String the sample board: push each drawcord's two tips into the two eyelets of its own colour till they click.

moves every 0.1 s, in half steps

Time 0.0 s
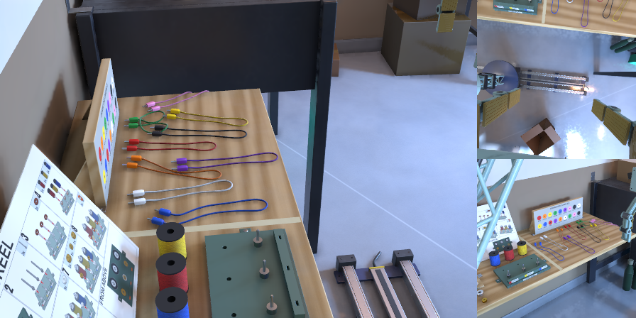C533 R614608519500600500491500600176e635454425

hold
R493500497
R482500490
R461500480
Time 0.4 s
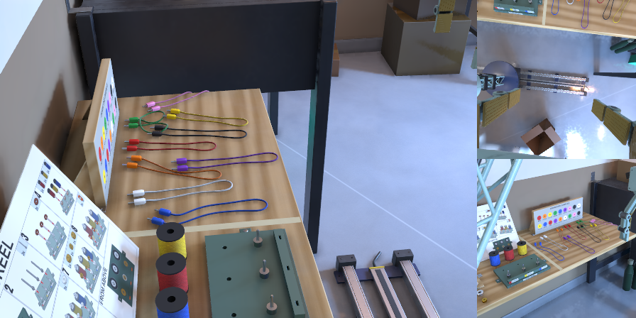C533 R611608517500600500491500600176e634454424

R439500468
R416500459
R404500450
R400500448
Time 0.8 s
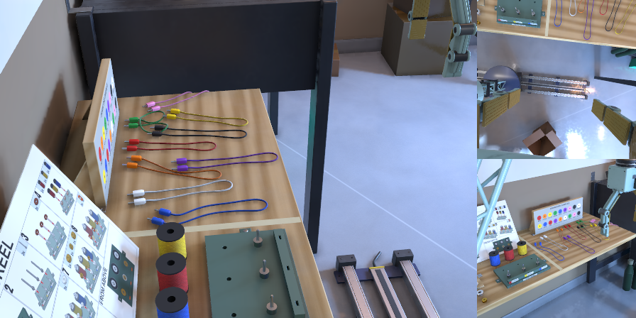C533 R594608508501600500491500600176e626453420

R398498449
R397500447499498503500
R398502444
R401502442
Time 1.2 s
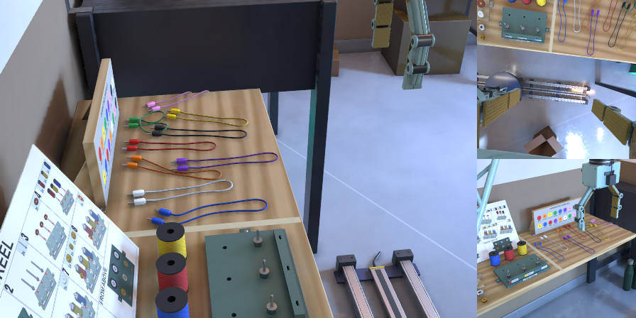C533 R575608498501600501490499600176e616451413

R401502442
R402504439
R405506437497498502500
R406508435
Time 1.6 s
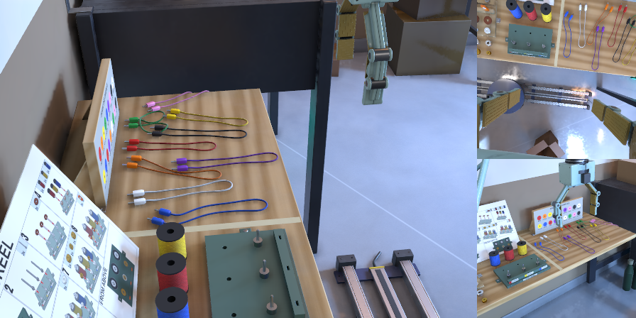C533 R552609484502600501490499599176e606451408

R405508433
R408510431
R410510427
R414512425
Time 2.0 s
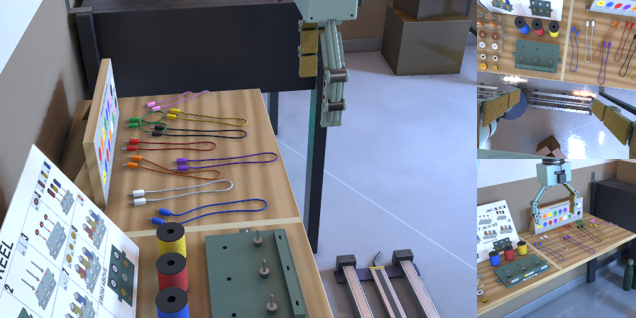C533 R533611469502600501490499599176e596452402

R415512424498498504500
R419514421
R421516418
R424516415
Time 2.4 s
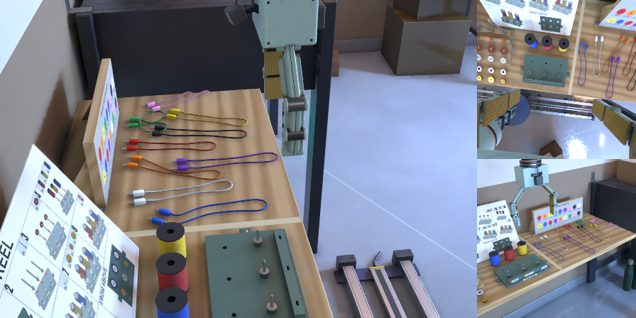C533 R516614452502600501489499599176e586454394

R426518414
R429520412
R434524409
R436524408
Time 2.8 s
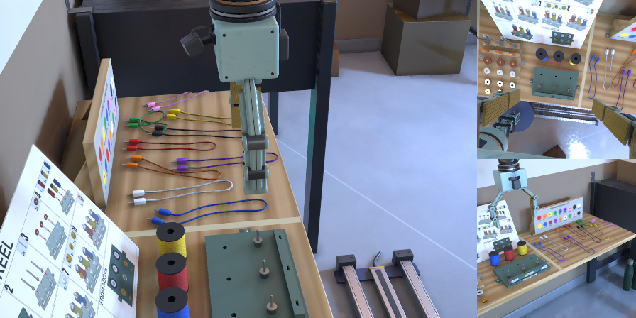C533 R502618433502600501489499599176e577455386

R436522408498498504500
R435522406
R437524405
R438524407
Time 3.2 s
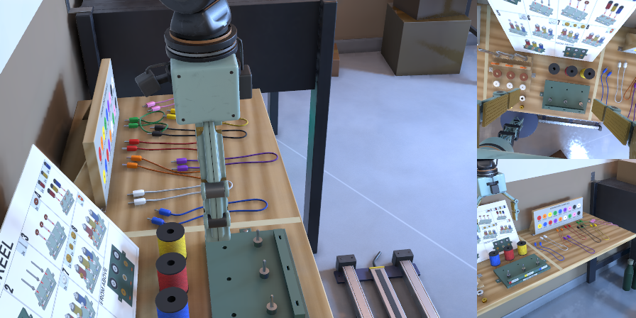C533 R489623413501600502488499599176e568458377

R438522411
R447518425
R457516440
R472512461
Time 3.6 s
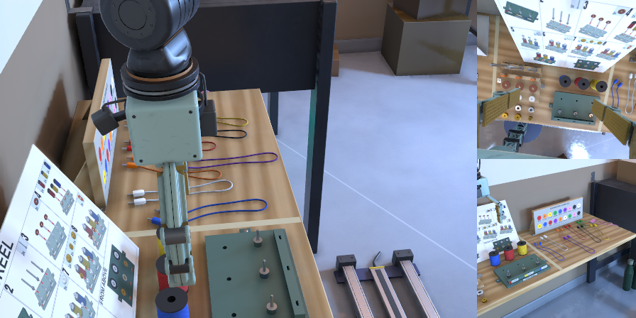C533 R479627398501600502488499599176e560461370

R485506476
R494502490
hold
hold
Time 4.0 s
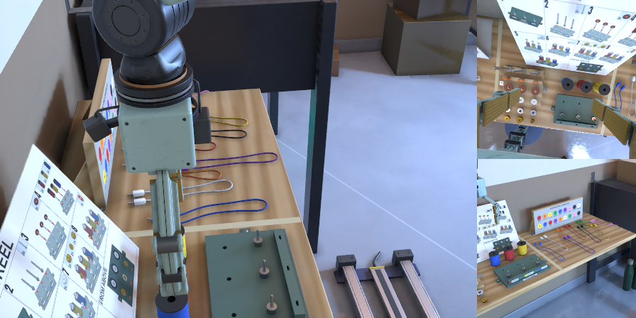C533 R477627396500600501488499599176e559462368

hold
B500498500
B500494500
B500487500
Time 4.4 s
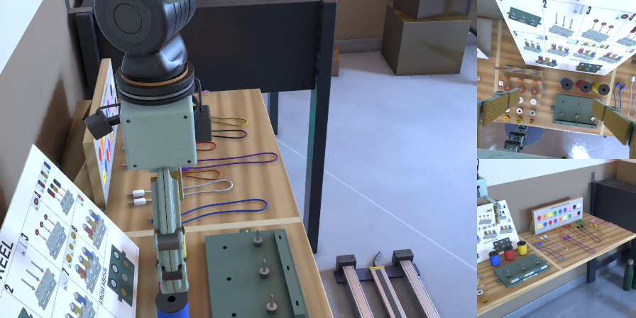C533 R477627398500600500488500599176e559462370

B501480500
B501472500
B501466500
B501460500
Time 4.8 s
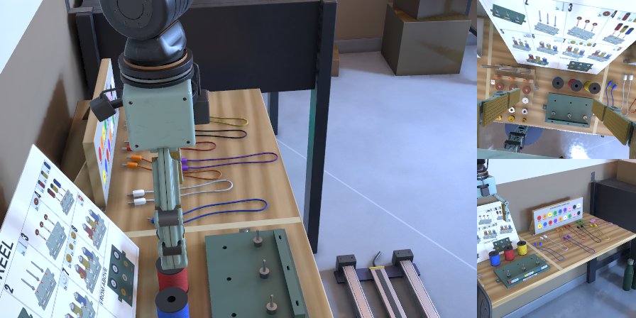C533 R476627410500600501488499599176e557462380

B501455500
B501450500
B502446500
B502441501
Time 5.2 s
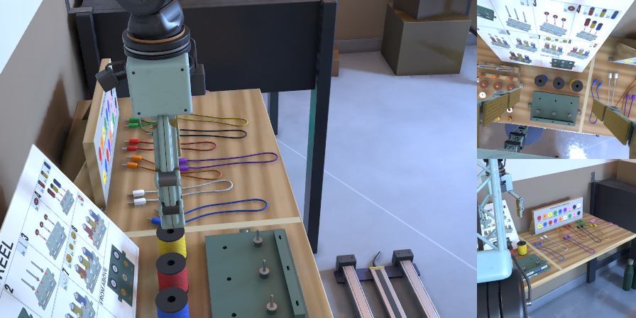C533 R473627428500600500488500599176e555462400

B501437501
B501434500
B502432500
B502430500
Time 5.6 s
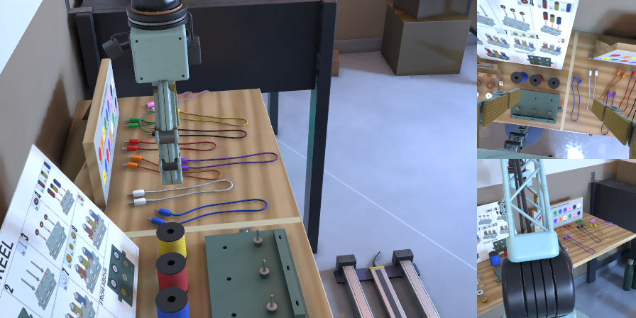C533 R470627458500600500488500599176e552462427

B502429500
B502429500
B502429500
R500500500 B502429500
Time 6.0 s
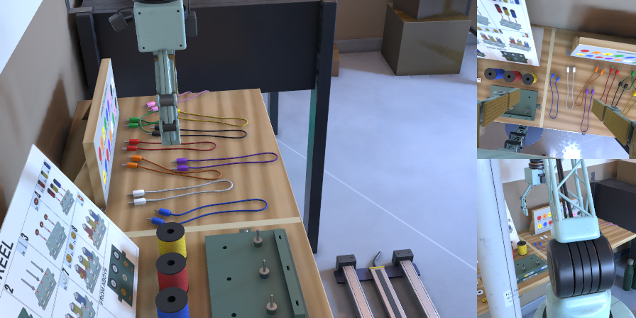C533 R466627488500600500488500599176e548462457

B501431500
B501433501
B502436501
B502439500
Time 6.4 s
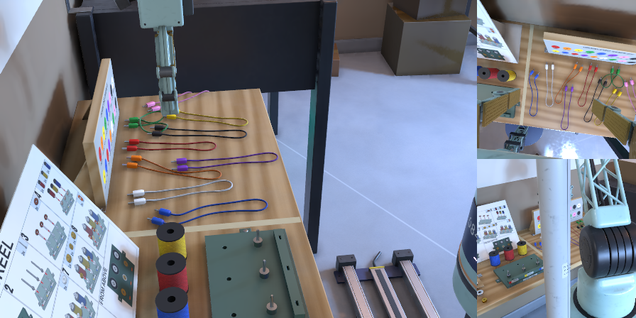C533 R463628515500600500488500599176e545462485

B501444500
B501449500
B501453500
B501458500
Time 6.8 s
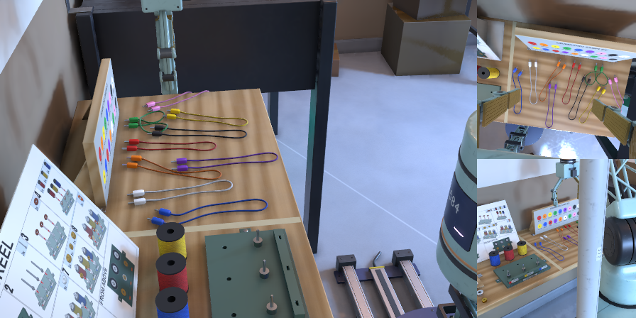C533 R460627536500600500488500599176e542462507

B501464500
B501471500
B501477500
B500484500
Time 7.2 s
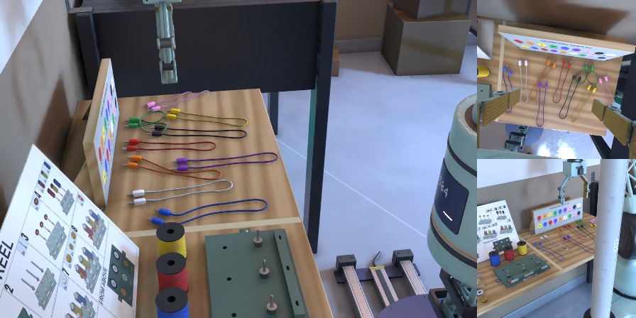C533 R459627548500600500488500599176e540462520

B500491500
hold
hold
hold
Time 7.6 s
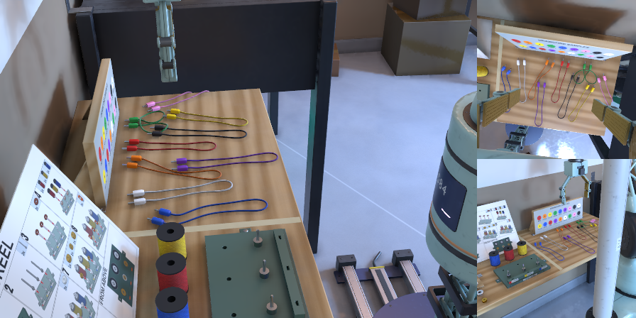C533 R459627549500600500488500599176e540462522

hold
hold
hold
hold
R501508490500502500460
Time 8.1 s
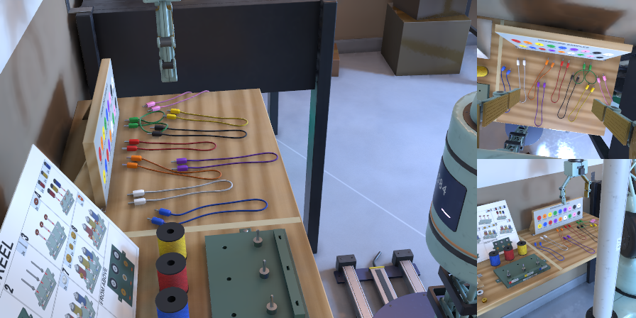C533 R459627549500600500488500599176e540462522

R501516476500506500460
R501532454500510500460
R501544435500514500500
R502556418500518500460
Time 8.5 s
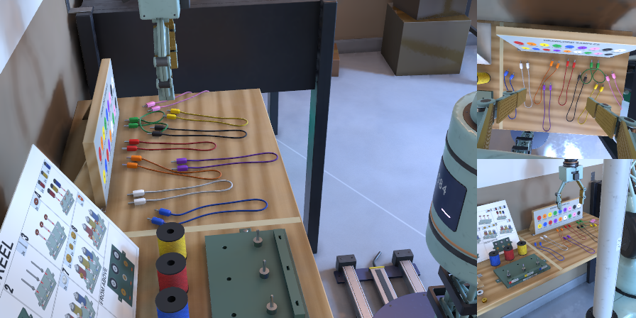C533 R459635538500600500496500600146e537463518

R503562408500520500460
R502564404498520501460
R502564404498520501460
R503564405498522501460
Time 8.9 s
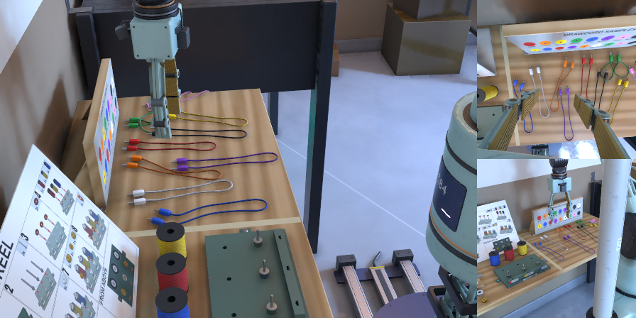C533 R460648519501600501512499599088e529468508

R503566405498522501460
R503564405497520502460
R503564405497520502460
R503562408497520502470
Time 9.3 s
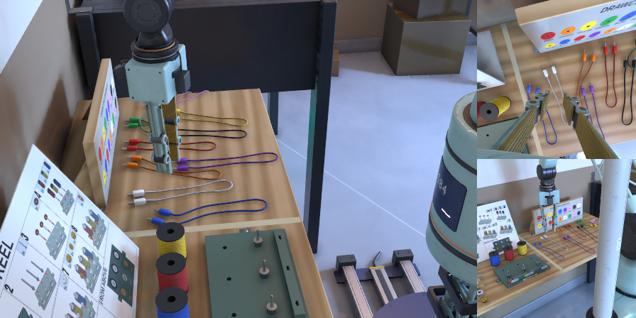C533 R460662499500600501527499596031e521475496

R500560412498520501500
R502548430497516499500
R501534447497512502500
R501520468497506502500
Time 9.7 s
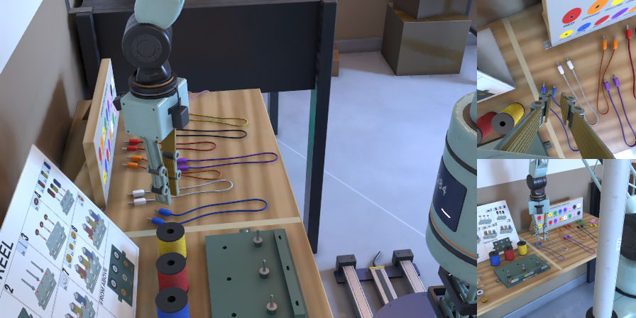C533 R461671485500600502538499593022e514481486

R503512482
R500504493497502499500
R500500500
hold
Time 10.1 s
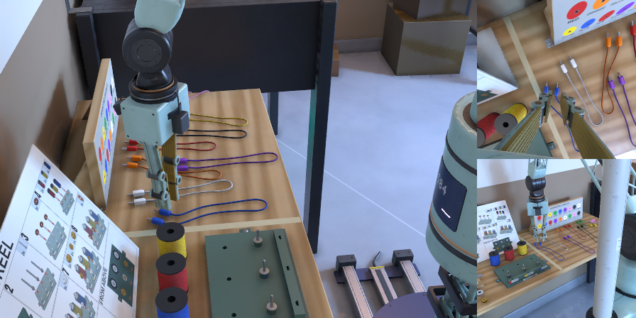C533 R461672483500600501539499592022e514482485

hold
R500510500
R498522501
R498532501
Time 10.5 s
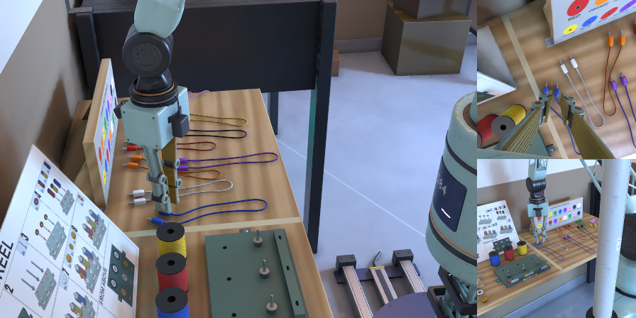C533 R460675484501600500539499592022e512484485

R500532500
R500526500
R500516500
R500506500
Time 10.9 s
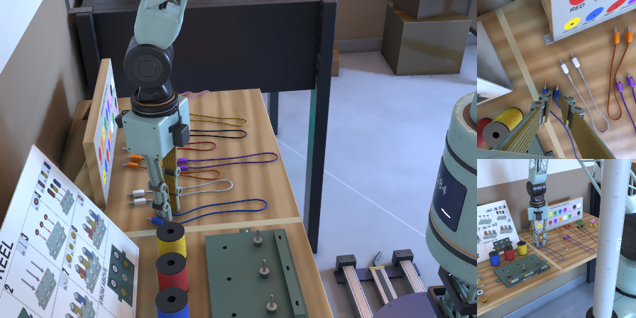C533 R460680484501600500539500592022e509488485

hold
hold
R500500500500500500478
hold
hold
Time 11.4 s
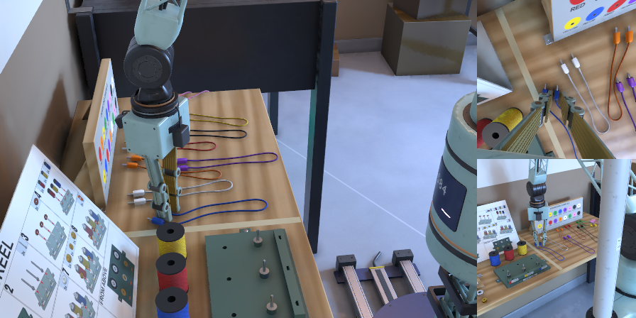C533 R460680483500600500539500592017e509488485

hold
hold
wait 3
R498488501
R496476505
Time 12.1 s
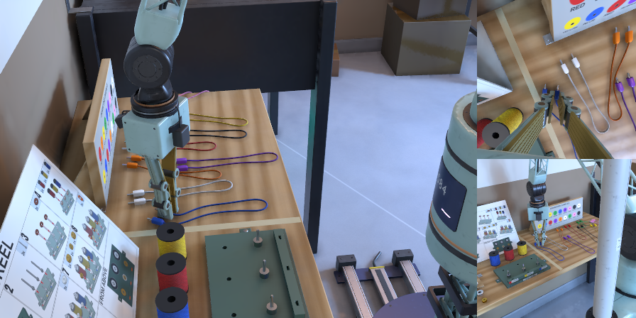C533 R460680484500600500539500592011e509488485

R487466518500492500500
R474466533500484500500
R457470551500474500500
R445476566500468500500
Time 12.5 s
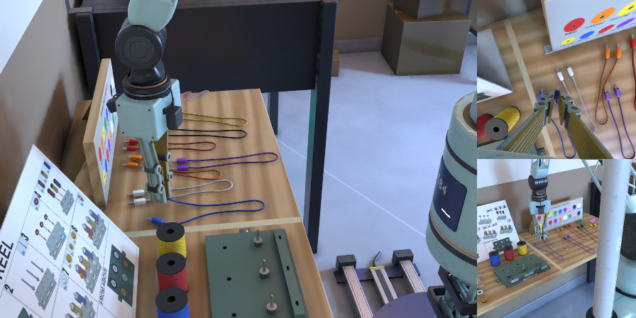C533 R455672490500600500528500596011e512484490

R439482575500464500500
R440482577500464500500
R441484571501464502500
R448486564502468503500
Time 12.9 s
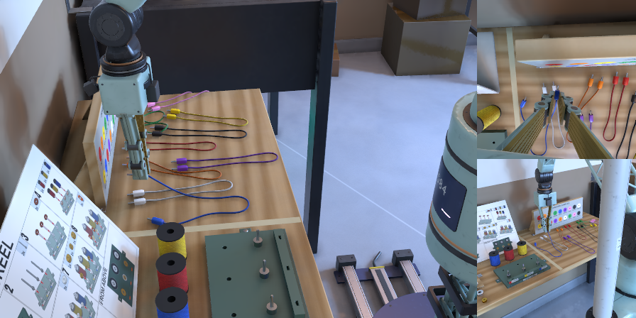C533 R443669505502600499502501600011e509488501

R459490550502476503500
R468496535502484503500
R471502518502492503500
R475506506
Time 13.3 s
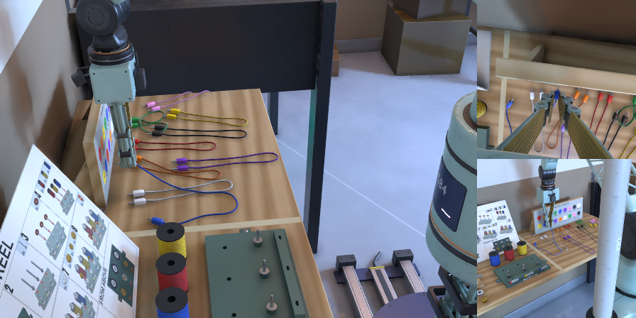C533 R436667513501600499489501599011e508491505

R476504499
R479502497
R480502499501500502500
R484502498
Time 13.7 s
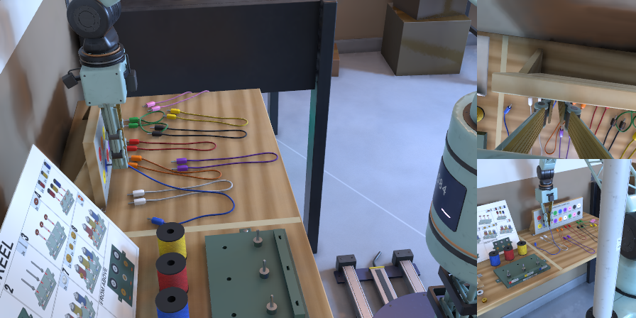C533 R430668513501600500488500599011e506493505

R489500498
R493500500
hold
hold
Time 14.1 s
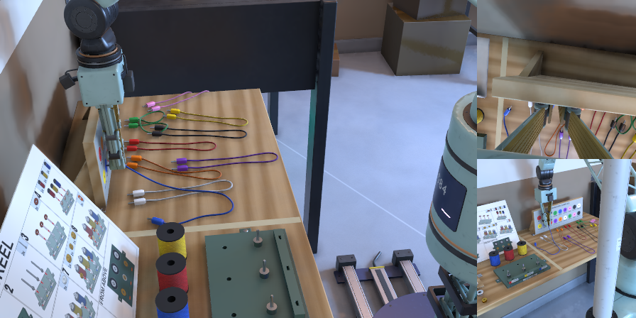C533 R429668513500600500488500599011e505494504

hold
R491500501
R486500500
R483500499
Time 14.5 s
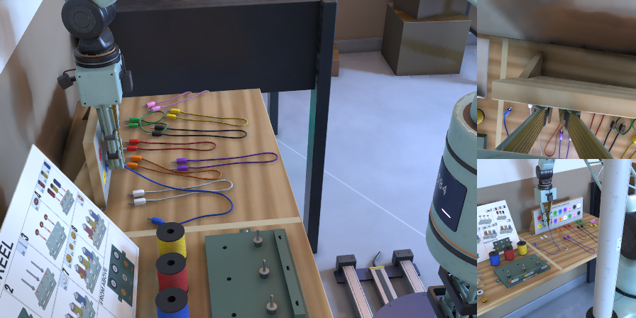C533 R428668512501600500488500599011e505494504

R481500500
hold
hold
hold
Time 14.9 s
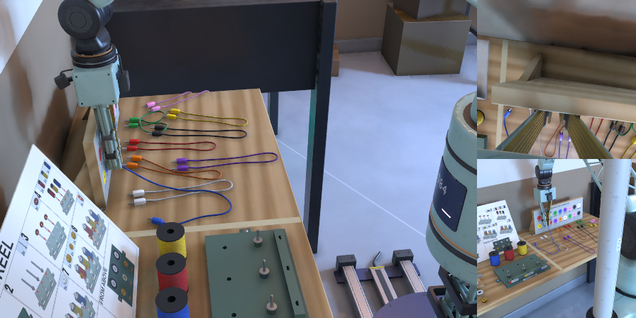C533 R427668512501600500488500599011e504495504

R494500502
R497500502501500502510
R498500501501500502508
hold
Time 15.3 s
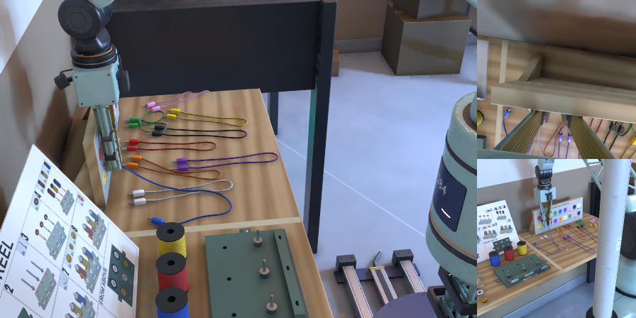C533 R427668513501600500488500599020e504495504

R500500500
R500498500
R506492501
R513484506500502500503
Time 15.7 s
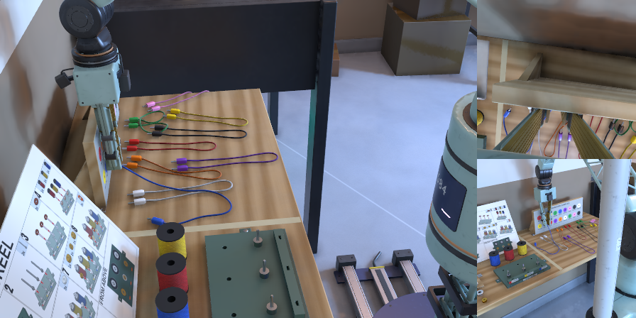C533 R428667513500600500488500599019e505494504

R522480519500508500500
R527482538500518500500
R526488555500528500500
R524498563500532500500
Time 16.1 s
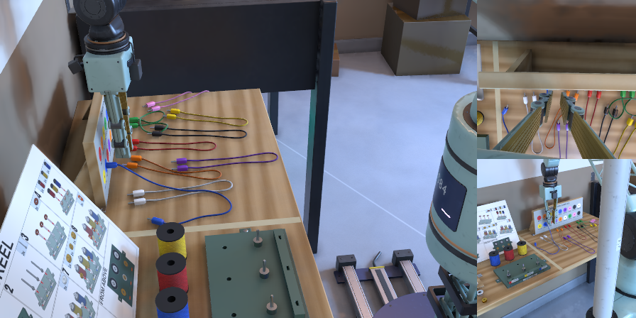C533 R433664521500600500503500600022e509490508

R521514558499528498500
R516528547499520498500
R509536525502512499500
R503536508
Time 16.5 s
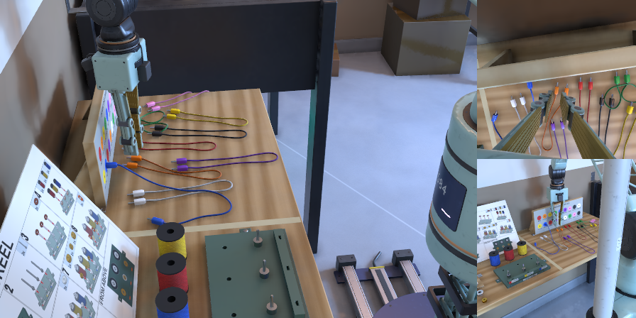C533 R436670530500600499516501599022e508492515

R500526500
R500514500
hold
hold
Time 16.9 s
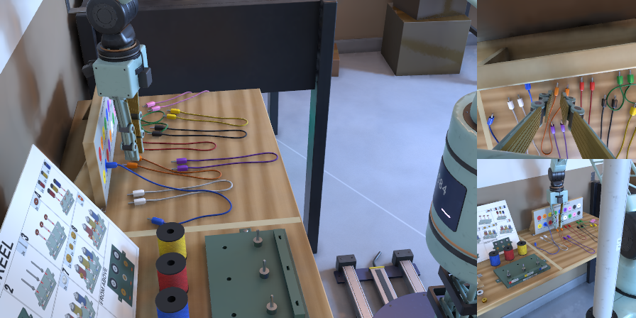C533 R436672529500600500516500599022e507494515

R500502500
hold
hold
hold
R500510500500498500500
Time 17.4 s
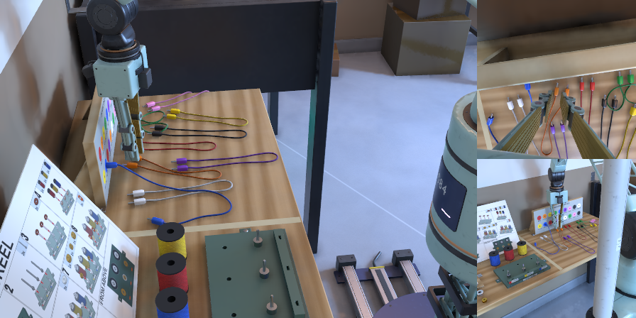C533 R436673529500600500516500599022e506495515

R500522500500496500500
R500532500500496500500
R500532500
R500526500
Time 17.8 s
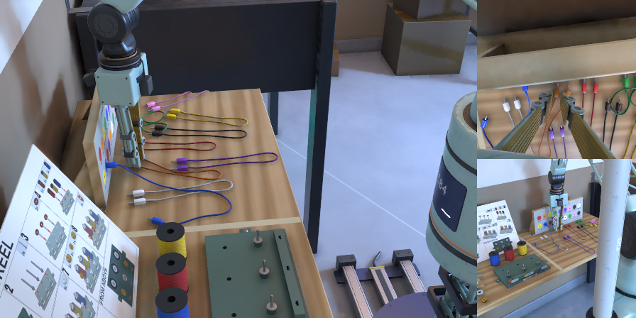C533 R436678529500600500514500599022e504498516

R500516500
hold
hold
R500500500
R500500500500500500478
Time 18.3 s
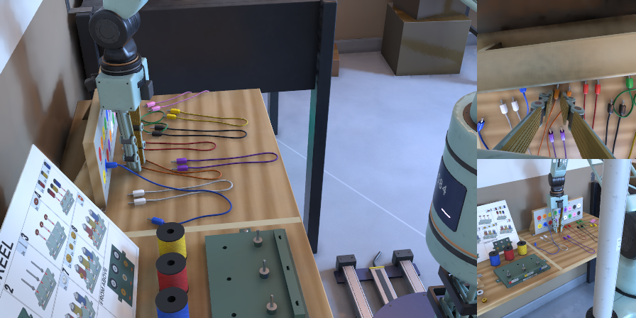C533 R436680529500600500514500599022e503499516

hold
hold
hold
hold
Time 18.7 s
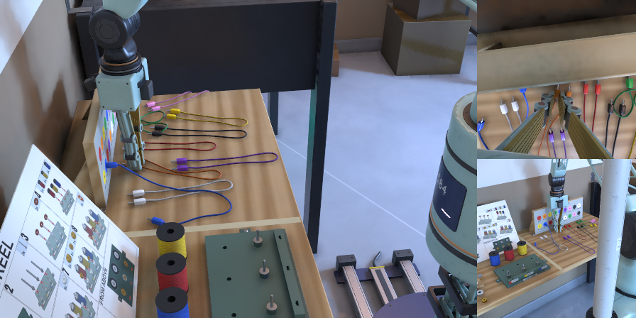C533 R436680529500600500514500599011e503500516

hold
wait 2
R500490500
R499478498
R501456490500498500500
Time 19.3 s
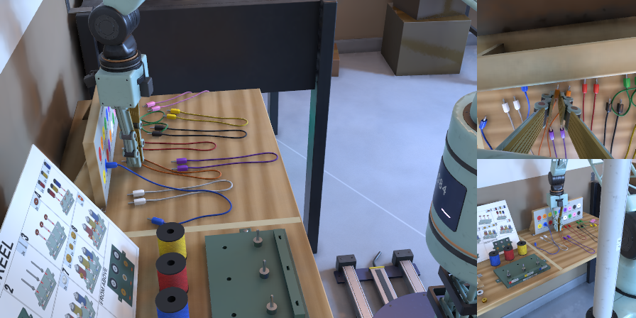C533 R436677529500600500514500599011e504498516

R501438480500494500500
R503424465499484498500
R500418452499474498500
R501426447499472498500
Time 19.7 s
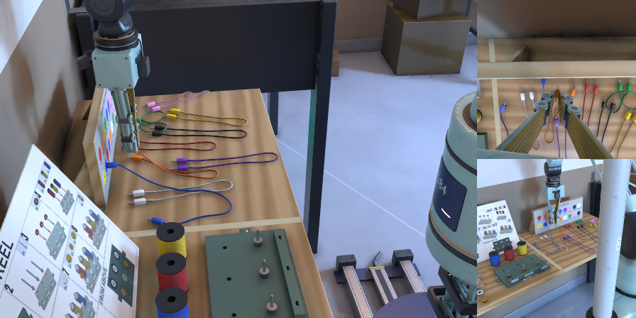C533 R436661521499600500500500600011e511488510

R501436450499476498500
R498456461499482498500
R494472473498488497500
R488488484498494497500
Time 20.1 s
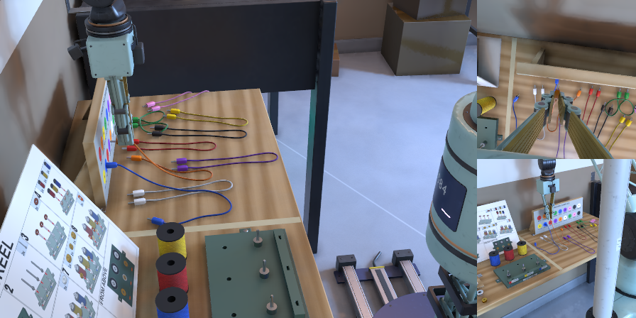C533 R435653514500600500489500599011e515481504

R481500493
R479506497
R477504498
R480500499
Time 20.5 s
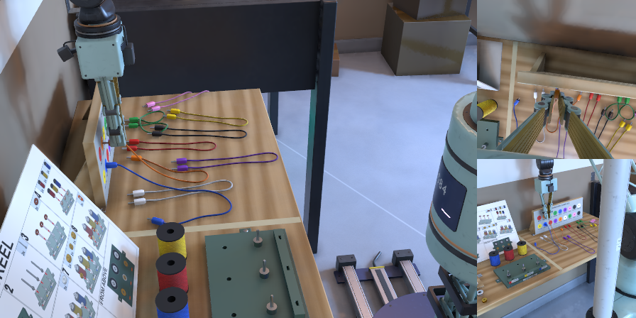C533 R431653513501600500488500599011e513484504

R487500499
R490500499
hold
hold
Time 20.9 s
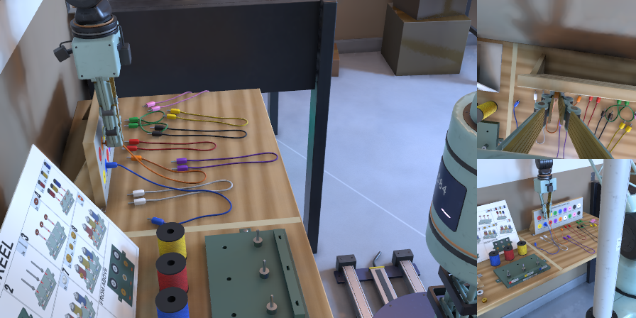C533 R430653513501600500488500599011e512485504

hold
hold
R493500500501500502500
R486500500
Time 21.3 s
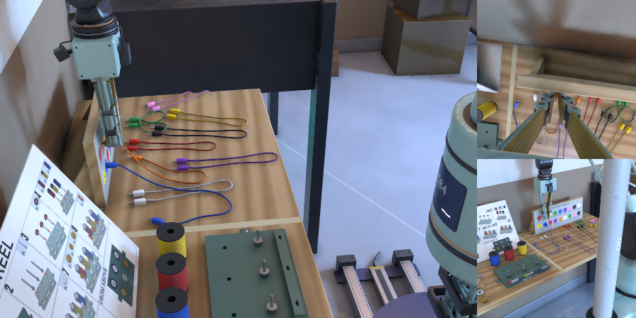C533 R429653513500600500488500599011e512485503

R483500499
R481500500
R486500500499500503500
hold
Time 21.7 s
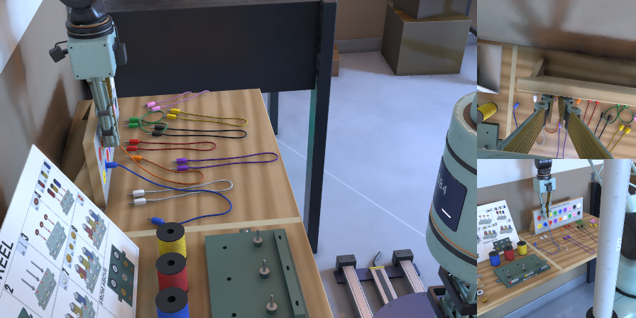C533 R428653512502600500488500599011e511486503

hold
R494500499
R497500499499500503510
R498500501499500503508
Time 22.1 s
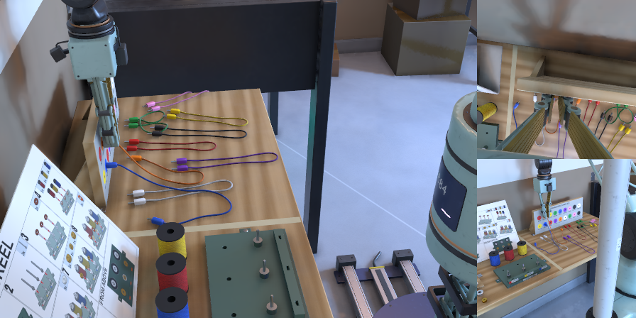C533 R428653512501600500488500599014e511486503

hold
hold
hold
R506492501
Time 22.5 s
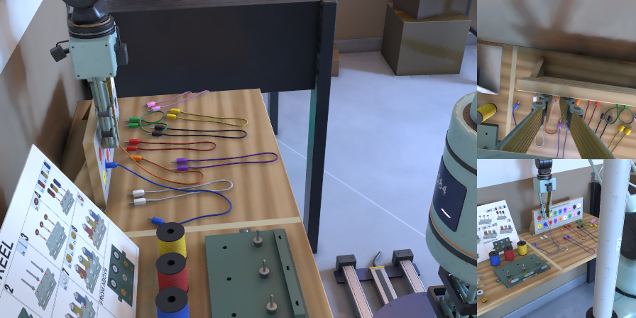C533 R428653513500600500488500599019e512486504

R511482502
R515464509
R516458521500500500503
R512484552500504500500
